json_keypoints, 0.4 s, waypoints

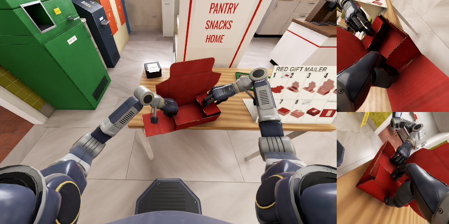R 527 -237 875, 20 27 -94, -25 94 22, 59, tips 15 10 124, 24 86 125, 6 83 125, -10 40 66, -21 39 60. L 492 -14 818, 21 1 -98, -16 99 -3, 0, tips 14 -39 124, 20 -52 124, 4 -51 125, -13 -51 121, -28 -51 109. Base. Head 0 52. Camera 105 -1 1344, 62 0 -79, 0 -100 0
{"right": {"points": [503.0, -269.4, 987.6, 536.6, -273.9, 865.8, 517.2, -199.1, 883.5], "thumb": [14.6, 10.3, 124.1], "index": [24.2, 86.3, 124.8], "middle": [6.1, 82.9, 125.2], "ring": [-9.5, 40.3, 66.1], "little": [-21.4, 39.0, 59.6]}, "left": {"points": [466.9, -14.2, 934.8, 490.7, -3.7, 817.3, 494.0, -23.4, 817.9], "thumb": [14.1, -38.5, 123.7], "index": [20.2, -52.4, 124.0], "middle": [4.4, -51.2, 124.8], "ring": [-12.8, -50.5, 120.8], "little": [-27.6, -50.9, 109.1]}, "base": [0.0, 0.0, 0.000], "head": [-0.001, 0.908]}

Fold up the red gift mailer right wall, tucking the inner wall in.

{"right": {"points": [509.7, -275.0, 978.3, 538.5, -263.9, 858.7, 523.3, -209.2, 874.6], "thumb": [15.6, 27.4, 123.1], "index": [23.3, 76.2, 125.3], "middle": [5.9, 75.8, 124.2], "ring": [-9.5, 40.3, 63.1], "little": [-21.4, 39.0, 56.7]}, "left": {"points": [468.6, -14.9, 921.7, 490.7, -1.7, 804.1, 493.9, -21.4, 804.2], "thumb": [16.0, -51.6, 119.0], "index": [20.2, -48.1, 122.6], "middle": [4.6, -47.3, 122.9], "ring": [-12.6, -49.7, 120.4], "little": [-27.6, -50.8, 109.1]}, "base": [0.2, -0.4, 0.000], "head": [-0.004, 0.906]}
